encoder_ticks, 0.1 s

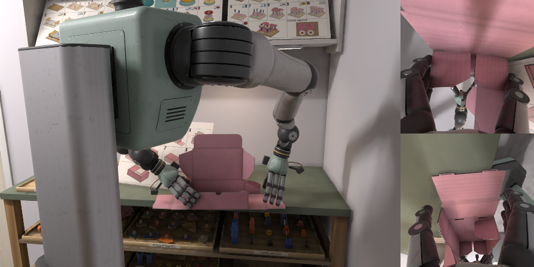R joints 84 6 -124 49 -55 33 -76, 608 -72 37, -18 21 -96, -80 -60 1, 126, tips 0 -76 145, 23 74 147, 0 74 147, -23 74 146. L joints 53 66 -112 119 10 -16 -36, 427 149 41, 50 -59 -64, 76 65 -1, 126, tips 0 83 141, 23 -67 147, 0 -68 147, -23 -68 147. Torso joints 859. Base. Camera -431 -592 508, 76 62 -21, 63 -78 -2
2999,2117,636,2604,1422,2419,1183,126,0,-76,145,23,74,147,0,74,147,-23,74,146,2647,2803,773,3401,2163,1870,1642,126,0,83,141,23,-67,147,0,-68,147,-23,-68,147,859,0,0,2048

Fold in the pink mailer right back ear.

3004,2124,660,2667,1429,2373,1228,126,0,-76,145,23,74,147,0,74,147,-23,74,146,2647,2803,773,3403,2163,1868,1641,119,0,70,147,23,-57,149,0,-65,148,-23,-59,149,859,0,0,2048
